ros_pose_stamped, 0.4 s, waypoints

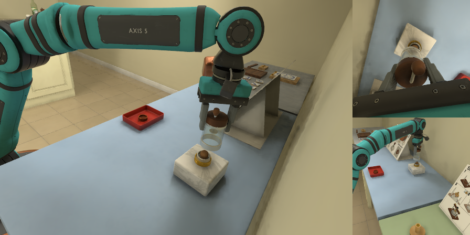R 694 555 170, 0 0 -100, -58 -81 0, 55. Camera 942 210 423, -65 56 -51, 60 79 10
pose: {position: {x: 0.6944, y: 0.5554, z: 0.1702}, orientation: {x: -0.952, y: 0.306, z: 0.001, w: 0.001}}
gripper: {position: 0.0551}

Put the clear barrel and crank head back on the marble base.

pose: {position: {x: 0.6945, y: 0.5393, z: 0.1671}, orientation: {x: -0.952, y: 0.307, z: 0.001, w: -0.002}}
gripper: {position: 0.0452}
